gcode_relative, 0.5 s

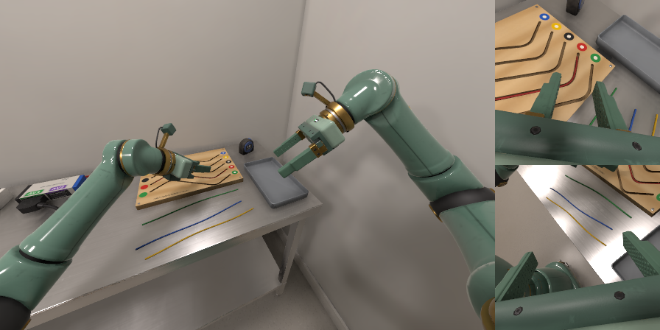R 470 -232 196, 22 72 -66, 87 -45 -19, 110. L 662 -66 98, 44 -69 -58, -84 -54 0, 42. Camera 205 -34 402, 76 -32 -57, -39 -92 0

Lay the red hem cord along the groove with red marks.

T1 G91 G1 X0.0 Y-0.2 Z0.0
T2 G91 G1 X-44.8 Y68.6 Z45.7 A1.8 B0.9 C0.0 S55.7
